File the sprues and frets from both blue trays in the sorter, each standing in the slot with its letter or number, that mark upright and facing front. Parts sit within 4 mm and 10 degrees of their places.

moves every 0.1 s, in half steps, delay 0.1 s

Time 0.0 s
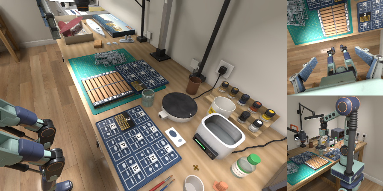C543 R414554396499600500558500418138e344450355

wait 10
R503502500
R511512497499500501500
R525524494496500504500
R547544490494500509500
R564564484493500510500
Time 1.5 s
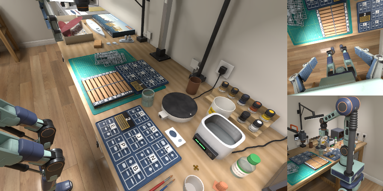C543 R417557395498600498558500418138e348450357

R578576481492500511500
R581576481490500513500
R578576481490500513500
R578576481490500510461
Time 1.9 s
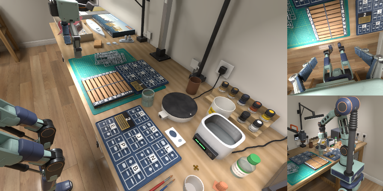C543 R434574391486599491558501418138e378458371

R581578481490500510500
R578576481490500510500
R579578480490500510500
R581578481492500511500
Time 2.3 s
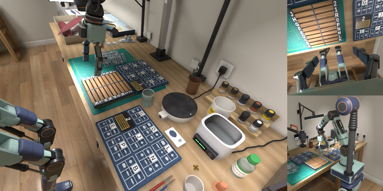C543 R451591387477596484558500418115e402474379

R579576483492500511500
R578576481490500510500
R576574483490500510500
R569568484492500509500
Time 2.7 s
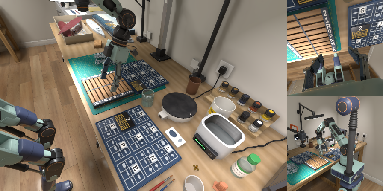C543 R466606383469592478558500418099e417493381

R551552489494500506500
R533532493497500503500
R517512497
R506504500
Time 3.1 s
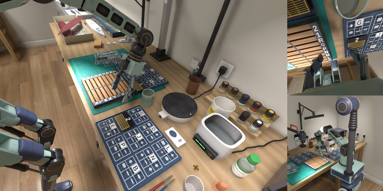C543 R478618381463589474557500418099e427515381

hold
hold
hold
R500500500499500501500
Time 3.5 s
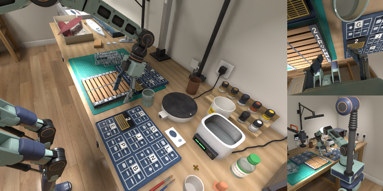C543 R479618381463589474557500418099e428516381

B499498499
R500500500 B497492496
B495484493
B493477490
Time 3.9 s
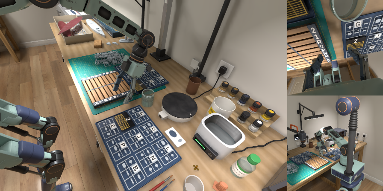C543 R479618377462589474557500418099e429517377

B491472488
B490470487
B490471487
B491475489
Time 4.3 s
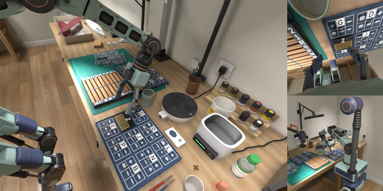C543 R483618362462589475554500416099e433517365

B494482491
B497490495
hold
hold
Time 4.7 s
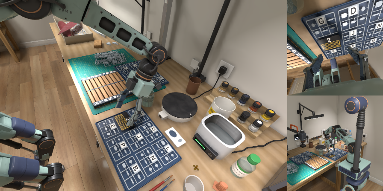C543 R486618349461589477552500414099e436517353

R501510498 B500500500
R505524494
R509544487
R510554485502500501500
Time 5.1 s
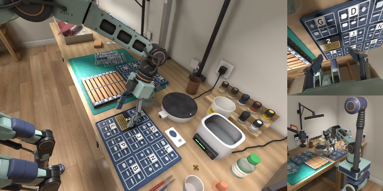C543 R487620349461589476552500414099e436519353

R510546485
R509526487
R508510488
R509504487
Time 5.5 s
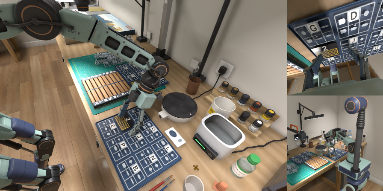C543 R489630345460589477552501414099e439529351

R510500485
R508500488
R504500493
R500500500
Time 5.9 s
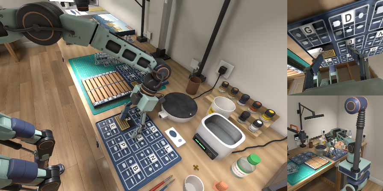C543 R491630343460589477552501414099e439531349

R495494515
R489488531
R483490547
R481494555
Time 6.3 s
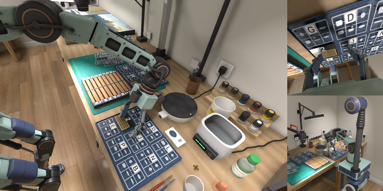C543 R489628347460589477552501414099e438528352

R486504541
R494512516
R499518504
R499516502
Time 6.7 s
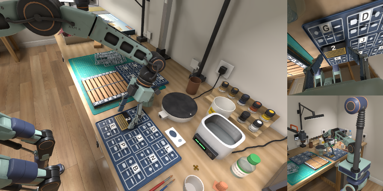C543 R487629354460589477552500414099e437527355

R500510500
hold
hold
R500500500500500500487
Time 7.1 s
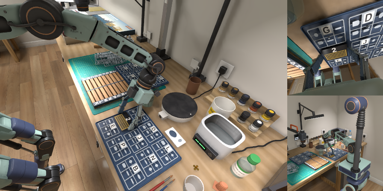C543 R487632354460589477552501414099e438529355

hold
hold
hold
hold
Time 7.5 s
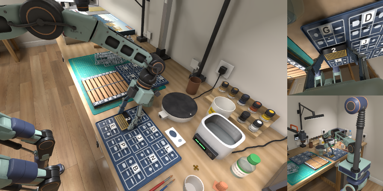C543 R487632354460589477552501414093e438529355

hold
R500500500500500500490
hold
hold
hold
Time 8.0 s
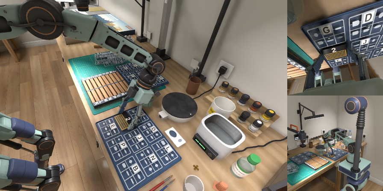C543 R487632354460589477552501414093e438529355

hold
R500484500
R500468500
R499456507502500494500
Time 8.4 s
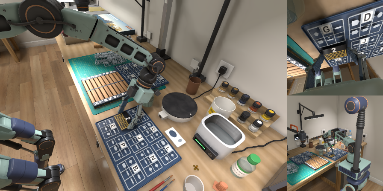C543 R487629354460589477552501414093e437528355

R495458515506500490500
R495468527510500482500
R494482537512500474500
R492486549515500468500
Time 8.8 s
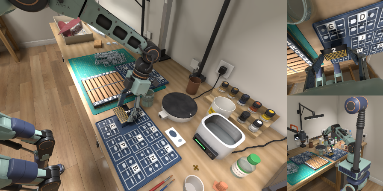C543 R486622360473595483552499414093e432508356

R491486553516500466500
R491486553517500465500
R490488555519500466500
R490488555519500466500
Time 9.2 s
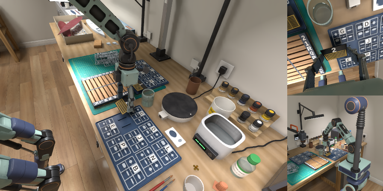C543 R484619372500600496551496414093e421489358

R492490552516500466500
R492490552516500466500
R492490552519500466500
R492490552519500466500
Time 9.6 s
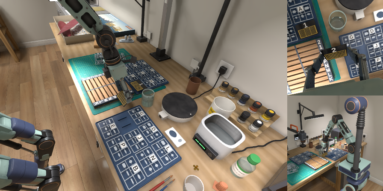C543 R482617382522597506550494414093e414482359

R492492549519498466500
R494494550520498467500
R495492549520498467500
R494492550520496467500
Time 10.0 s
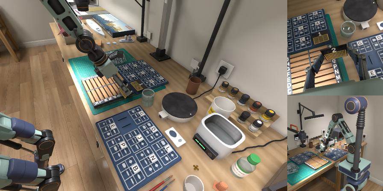C543 R480615394548585522549494413093e409477361

R494494550522496469500
R494494550523496467500
R495494549523496467500
R493494547525496468500
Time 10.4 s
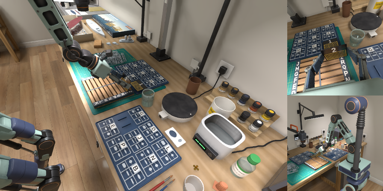C543 R479614404566566536550496414093e413483364

R496496541523496470500
R497502531518496476500
R500512521514496483500
R504522514509498489500
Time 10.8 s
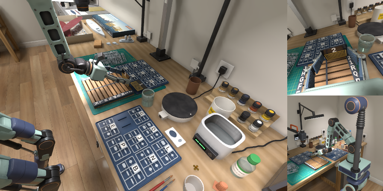C543 R478614411575549545552499414093e418491368

R506528505
R503520503
hold
hold
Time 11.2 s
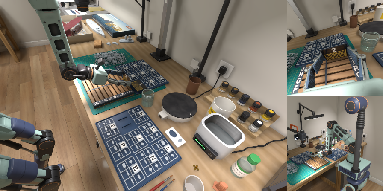C543 R479619412576545546552500415093e422499370

hold
R495500496503500503500
R491502495508500507500
R494504495508500507500
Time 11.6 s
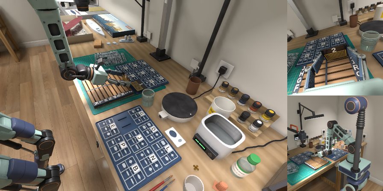C543 R478619412575546548552503415093e423499369

R501504496506498505500
R501508498505498504500
R501512498
R501512498
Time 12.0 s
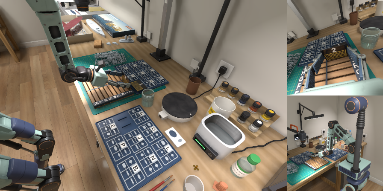C543 R478620411573546550553508415093e424500367

R501510498
R500510500495500496500
R499512502492500493500
R497514503491502495500
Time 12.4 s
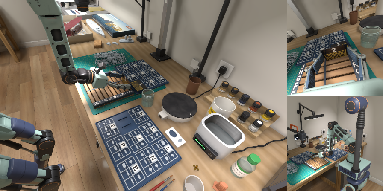C543 R478622411574546549553505415093e425502368

R497514503493502496500
R499508502
R500504500
hold
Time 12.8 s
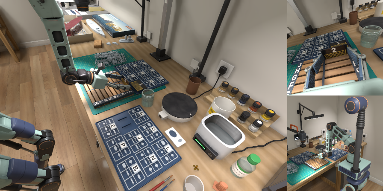C543 R478625412576546546552500415093e424504371

hold
R500500500500498500510
R500500500500500500509
hold
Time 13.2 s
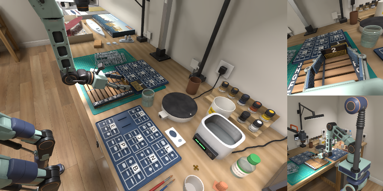C543 R478625412575546547553500415098e424505371

hold
R494496498
R487488491
R482482490496500505500
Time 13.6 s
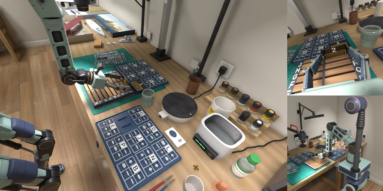C543 R477624411576546546552500415102e424504371

R485484490492500512500
R490486494489500519500
R492486493485500527500
R494484492481500531500
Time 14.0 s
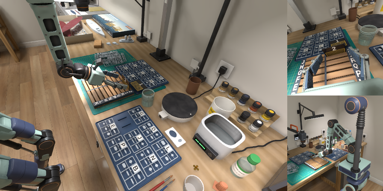C543 R473620409568560542552501415102e418491368

R492484491480500533500
R491484492480500533500
R491486492480500533500
R492486493478500534500
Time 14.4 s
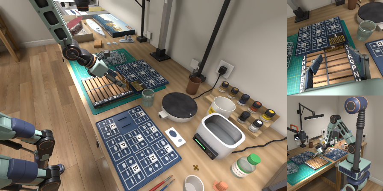C543 R472617407554578533552500415102e411481365

R492486493478500534500
R492486493480500533497
R491488492480500533500
R492488493480500533500
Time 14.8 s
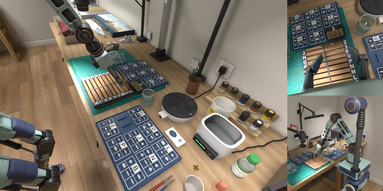C543 R470614406529594518552500415099e405476367

R492490493480500533500
R491490492478500534500
R491490492478500534500
R492490493480502533500
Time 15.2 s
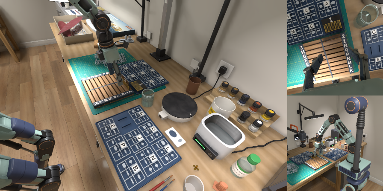C543 R469611405508600505552500415099e406480370

R494490492478500531500
R491490492478500531500
R491492492480500533500
R492494493480500533500
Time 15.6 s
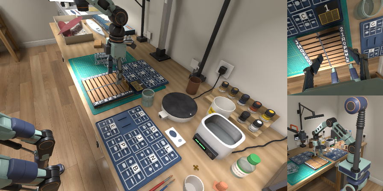C543 R467608403481597488552499415099e415493376

R492494493481500531500
R491494495485500527500
R494496495490500518500
R495498496494500510500
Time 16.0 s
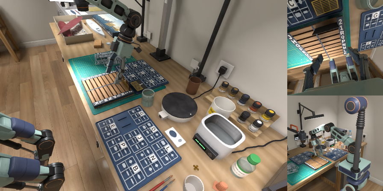C543 R466607402463590477552500415099e421508379

hold
hold
hold
B504499500
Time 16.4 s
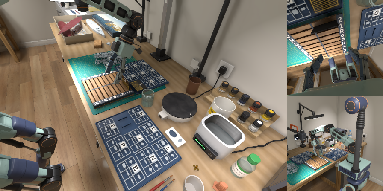C543 R466607402462589476552500415099e422510379

B515496500
B529492500
B542488500
B551486501
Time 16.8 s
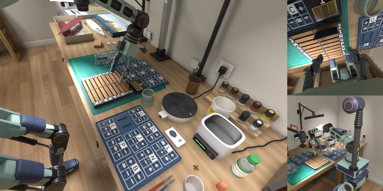C543 R474607404462589476552500415099e428509381

B554486501
B551487501
R500500500 B542489500
B530492500
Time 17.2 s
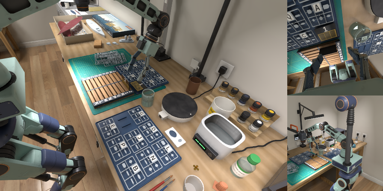C543 R499607412461589476552500415099e455510389

B514496500
hold
hold
hold
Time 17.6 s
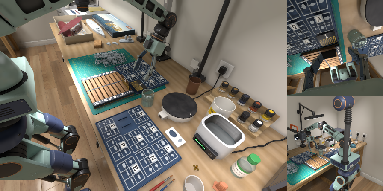C543 R502607413462589476552500415099e458510390

hold
hold
R498510506
R492526515
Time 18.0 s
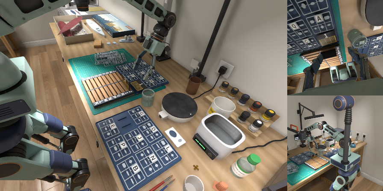C543 R502607413462589476552500415099e458510390

R486550528500498500500
R481566537502498501500
R477574541502498501500
R479574540502498501500
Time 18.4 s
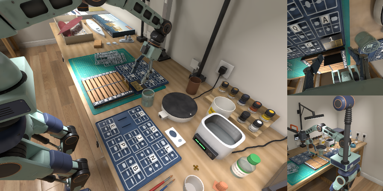C543 R499619419461589476553500415099e459516393

R484556534500498500500
R489532525
R490512518
R490504515
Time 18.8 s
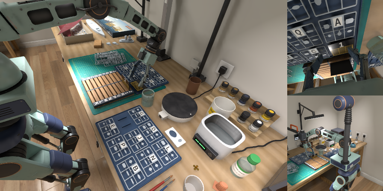C543 R495629426461589475554500416099e458527398

R490500515
R491500513
R495500509
R500500500
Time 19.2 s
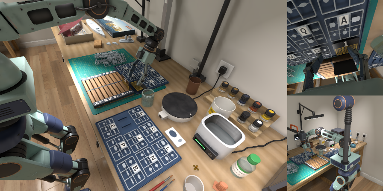C543 R493629429461589475554500416099e457527399

R511494488
R524490476
R534490464
R540496458
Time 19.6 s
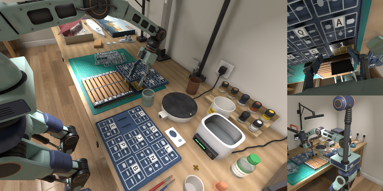C543 R498628424461589475554500416099e459527397

R529504470
R512514486
R503516497
R500514500
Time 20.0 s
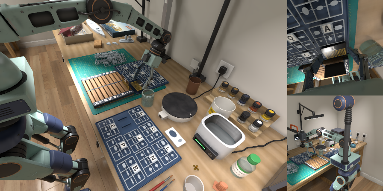C543 R502630420461589476554501416099e461530394

R500510500
hold
hold
R500500500500500500487
hold
